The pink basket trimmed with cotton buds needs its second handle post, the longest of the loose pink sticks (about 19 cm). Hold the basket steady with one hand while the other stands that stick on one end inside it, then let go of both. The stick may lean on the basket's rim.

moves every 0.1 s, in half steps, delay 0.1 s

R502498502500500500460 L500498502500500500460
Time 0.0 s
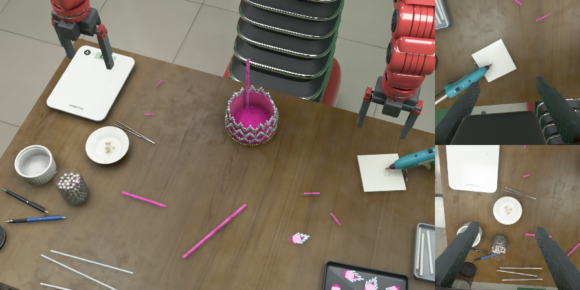C559 R429735437500600500593500464080e462648471 L582760404500600500406500535080e590691453

R510498500502502498460 L490498498500502502460
R523500499505506495460e507524487 L475498493497504503460e486508489
R555502491511514486462e511528478 L443498478494510507460e471514483
R589506487517524479500e511526468 L410496460490514510500e446510476
R621506481520530472500e507514459 L380494447485520513500e422504471
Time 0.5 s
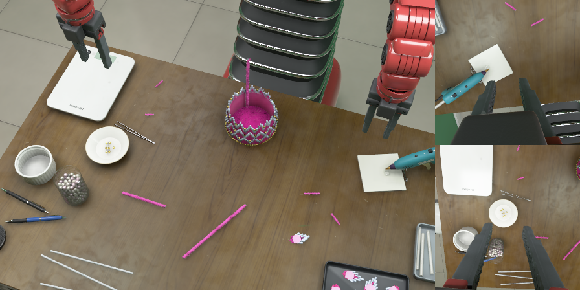C559 R434736436504600504592498460036e463651469 L577760402498600499408498538026e589692452

R637506481523536468500e503502458 L361492441483522515500
R642502480523538468500 L355492442480524516500
R647500485524538466500 L350490445480524516500
R648498487523538468500 L350490445478524518500
R649496485521540470500 L349488449476524517500
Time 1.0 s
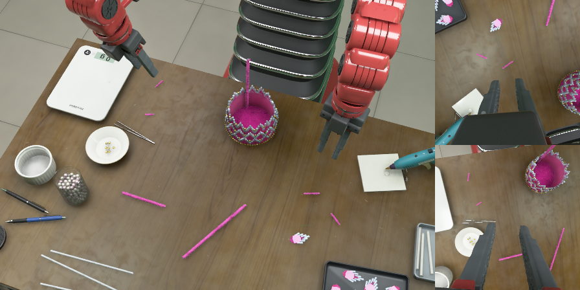C559 R465737431530594516575488436034e466653460 L546759389485598488416494554022e568692446

R648492487520540472500 L348484447474524517500
R648490487518540473500 L349484451474524515500
R645488491518540475500 L351484453472524514500
R643488492516540475500e542506495 L350478455472522516500
R629488491513538478500e541502499 L365480463472520514500
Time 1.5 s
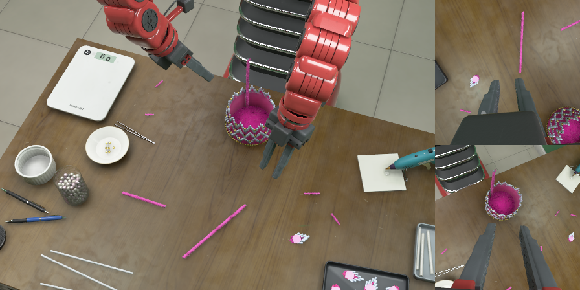C559 R492736428548586518555486417034e471652457 L518757379472593476426496568022e554690443

R612488494512534482500e535500499 L382480466475516513500e430484493
R585486494509526488500 L411482477479514510500
R560490499506518491500 L438488484486510507500
R534494501503510495500 L465492492
L484496497495502503500
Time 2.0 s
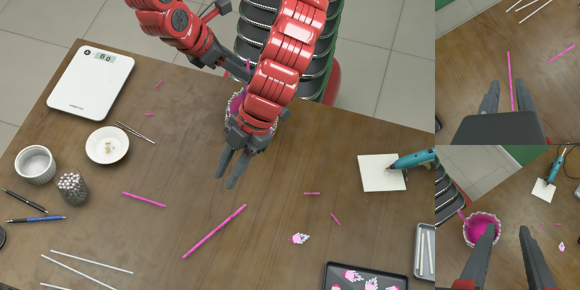C559 R512735427561579513535488407034e478649457 L496754372462586467435500576022e540687442

R506496501
L500498502
hold
hold
hold
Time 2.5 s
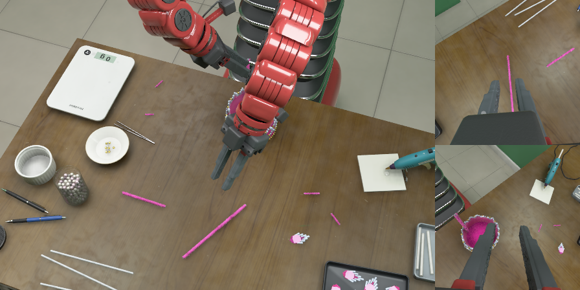C559 R513735427561578513534488407034e478649457 L495754372461586466435501576022e540688442

hold
L501496504
R499496504 L501494504
hold
hold
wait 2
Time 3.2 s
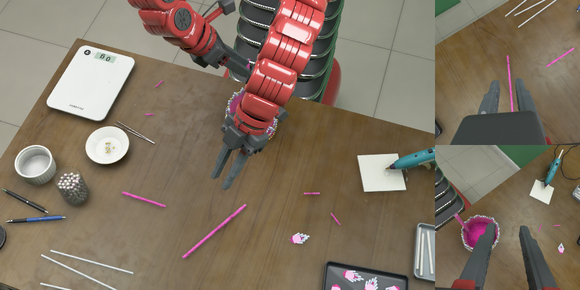C559 R513734427561578513534488407034e478649457 L495754372461586466435501576022e540688443

R502500502 L502500502
R502508502e500518500 L502508502e495504495
R502520502e500532500 L501520504e495518495
R500536502e500546500 L499534504e493534496
R500548502e500558500 L500548502e495546497
R500560502e500570500 L502560500e495552495
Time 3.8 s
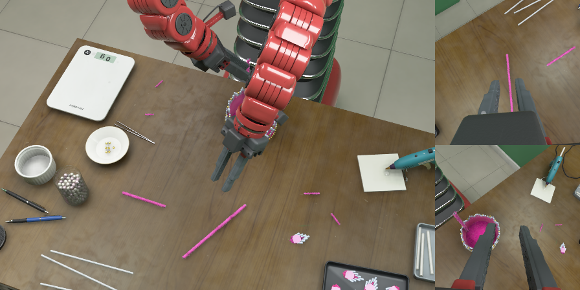C559 R513739427561578513534488407034e478652457 L495758373461586466435501576022e540691443

R500570502e502580498 L502570500e495558495
R500568502e502580500 L502568502e495556495
R500566502e502578500 L502564502e495556495
R500558502e500570500 L500558502e495554497
R501556504e500568500 L500554502e495554495
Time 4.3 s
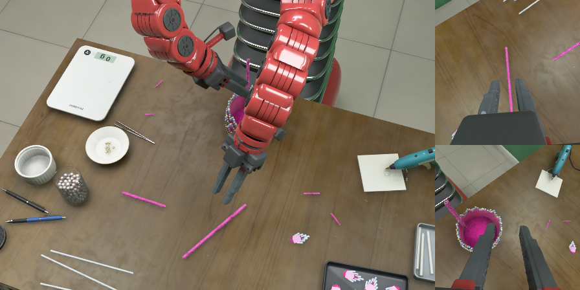C559 R513753427561578513534488407034e478666457 L495772373461586466435501576022e540704443

R502558502e500568500 L500556502e495554495
R502558502e500568500 L502556502e495554495
R500556502e500568500 L502556502e495554497
R500556502e500568500 L500556502e495554497
R500556502e500568500 L500556502e495554495
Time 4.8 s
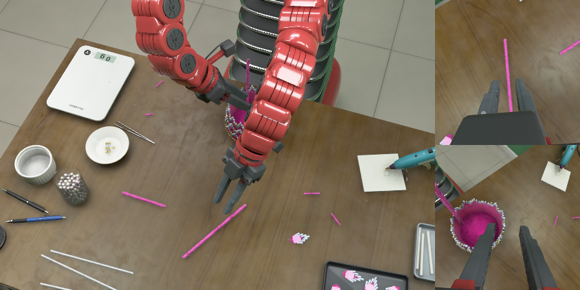C559 R513765427561578513534488407034e478678457 L495784373461586466435501576022e540717443

R502558502e502568500 L502556502e495554495
R500558502e500568500 L502556502e497554495
R500558502e500570500 L502558502e495554497
R500556502e500568500 L502556502e497554495
R500550502e500560500 L502550502e497554497
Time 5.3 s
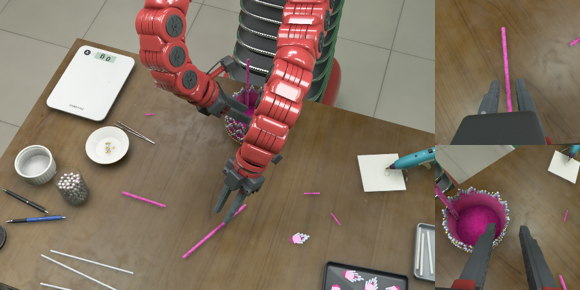C559 R513778427561578513534488407034e478691457 L495797373461586466435501576022e540729443

R500538502e500548500 L500536502e497546497
R500524502 L500522502e497528495
L502510502
hold
hold
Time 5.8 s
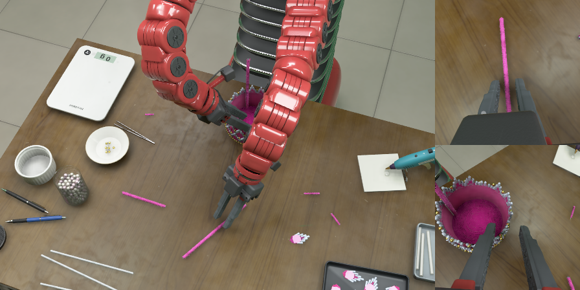C559 R512784427561578513534488407034e478698457 L495803372461586466435501576022e540738443

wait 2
L500500502
L500504502
L500508502
L500512502
L500512502
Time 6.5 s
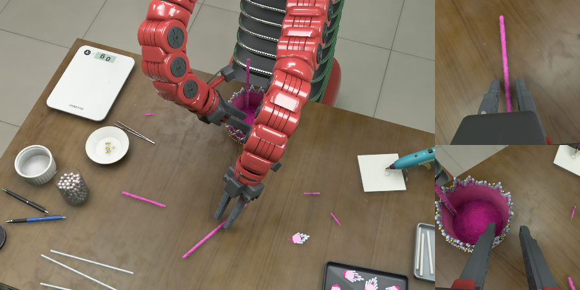C559 R513784427561578513534488407034e478699457 L496805373461586466435501576022e540738442

L498512500
L500512500
L500512500
L502516502500498498500
L502498502500500500500
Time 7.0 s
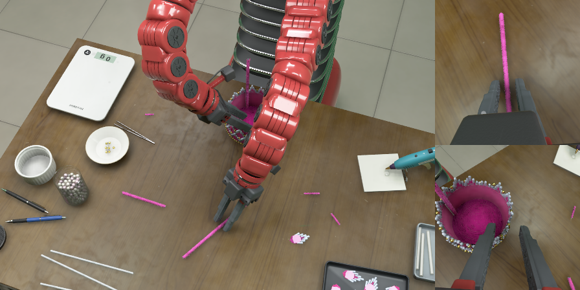C559 R513784427561578513534488407034e478699457 L495806372461585466435501576022e539738442

hold
hold
hold
L501498504
hold
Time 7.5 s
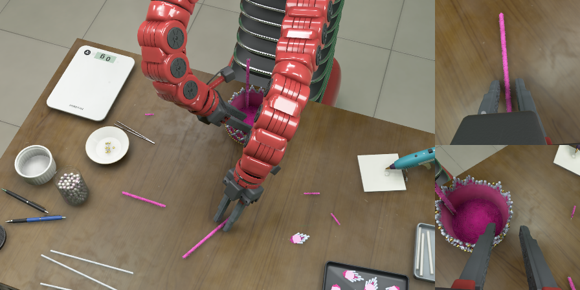C559 R512784427561578513534488407034e478699457 L495806372461585466435501576022e540738442

L501498504500498498485
hold
hold
hold
hold
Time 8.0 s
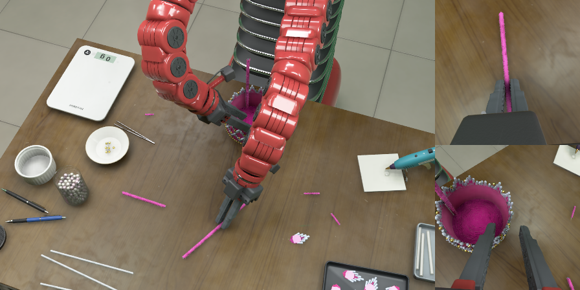C559 R512784427561578513534488407034e478699457 L495806372462586466434501575007e539738442

hold
L502498502500500500497
hold
hold
R510506502 L505488507503496503507
R520518504 L509476514510490508500
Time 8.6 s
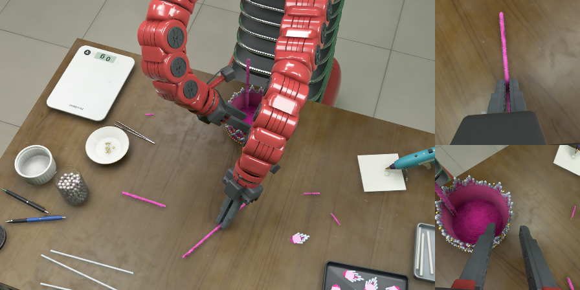C559 R513784427561578513534488407034e478699457 L495806372462586466434501575005e539738442

R534536505 L516452528523480517500
R543548509 L528430543533470526500
R545554510 L544414563546460533500
R541550509 L558408582556454537500
R531540509 L568404592562448536500
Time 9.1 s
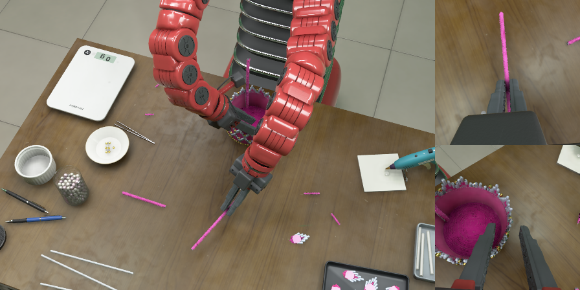C559 R519792428561578513535488407034e482704456 L499797378456586473425482563006e548739444

R521526507498502500497 L574408602567448533500
R511512504 L573408608569446531500
R503502503498500500497 L574412612572446528500
L571414616572446526500
R500498502500500500497 L570418622575448524500
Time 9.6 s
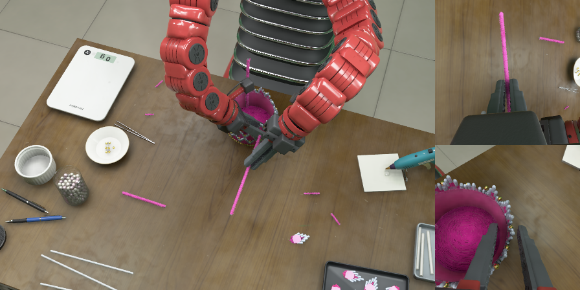C559 R523797429561578512534488407028e485708456 L514777401442581492418443509006e580735448

L561420626575452522500
R500498502500500500497 L554422628577454521500
L541430634580460519500
R500496502500500500497 L530436633582462520500
L517446631582470520500
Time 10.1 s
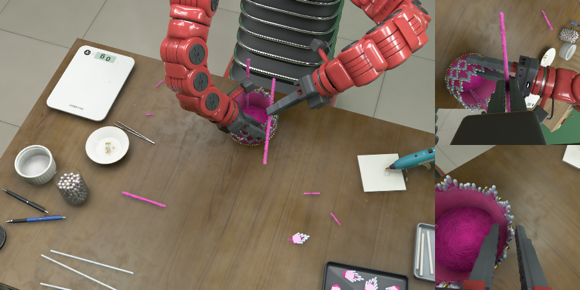C559 R523798429561578513534488407019e485709456 L526762427431572510434443452006e602731457

R500498502500500500497 L506452622579474521500
L496464605569482521500
R500498502498500500497 L490474586559488519500
Re500500500 L489480561542492515500e504564509
R500496502500500500497 L492488539528496510500
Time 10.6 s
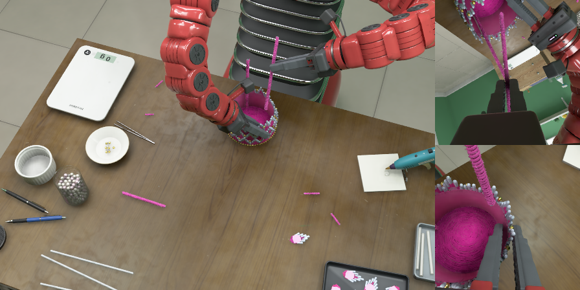C559 R523798429561578512534488407013e485708456 L526755449420552530449468420006e611738464

L496492520515498505500
hold
hold
R500498502500500500497 L499498504
hold
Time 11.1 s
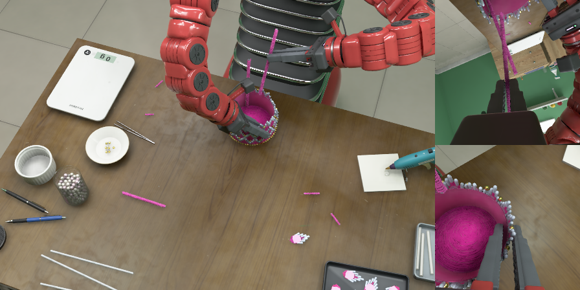C559 R523797429561578513534488407012e485709456 L525754452418546534452474416006e610743464

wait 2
L498510502500498498500
L496526501503498495500
L496554501508498491500
L494574499511498488500
L496584499511498486500
